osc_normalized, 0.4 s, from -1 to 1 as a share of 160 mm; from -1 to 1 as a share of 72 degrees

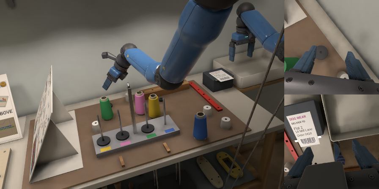R 578 -251 174, 0 0 -100, 0 -100 0, 94. L 697 402 134, 44 43 -79, 71 -71 0, 68. Base. Camera -410 529 694, 84 -21 -51, -30 -95 -10

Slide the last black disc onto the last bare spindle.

[0.002, 0.000, -0.081, 0.000, 0.000, 0.000, -1.00, 0.002, 0.000, -0.081, 0.000, 0.000, 0.000, -0.45, 0.000, 0.000, 0.000]
